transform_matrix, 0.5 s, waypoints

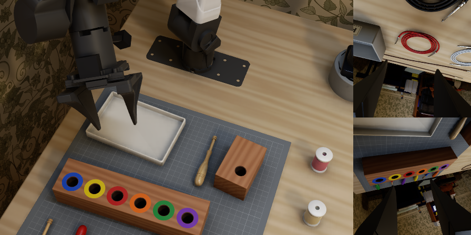R 317 -347 111, 54 40 -74, -41 89 19, 55. L 306 299 100, 63 -2 -78, -4 100 -7, 75. Camera 697 -106 756, -53 -20 -82, -36 93 1
right matrix: -0.736 -0.409 0.539 0.317 -0.200 0.893 0.404 -0.347 -0.647 0.189 -0.739 0.111; gripper: 0.055
left matrix: -0.776 -0.043 0.629 0.306 -0.076 0.997 -0.025 0.299 -0.626 -0.067 -0.777 0.100; gripper: 0.075

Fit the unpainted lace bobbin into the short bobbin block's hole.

right matrix: -0.931 -0.098 0.352 0.244 -0.103 0.995 0.003 -0.230 -0.350 -0.033 -0.936 0.061; gripper: 0.034
